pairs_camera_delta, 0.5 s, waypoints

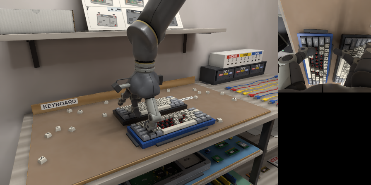R 11 93 597, -3 91 42, -45 -39 81, 52, tips 0 -37 161, 30 125 157, 0 38 167, -30 117 163. Base. Camera 352, -2 -94 -35

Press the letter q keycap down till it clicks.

position x=-17 y=-28 z=+27 rotation rx=+2.1 ry=-0.8 rz=+0.8 grip=+19 thumb thumb_x=+0 thumb_y=-12 thumb_z=+14 index index_x=+0 index_y=+0 index_z=+0 middle middle_x=+0 middle_y=+8 middle_z=+10 ring ring_x=+0 ring_y=+4 ring_z=-3 | base forward=+0 left=+0 turn_left=+0.0
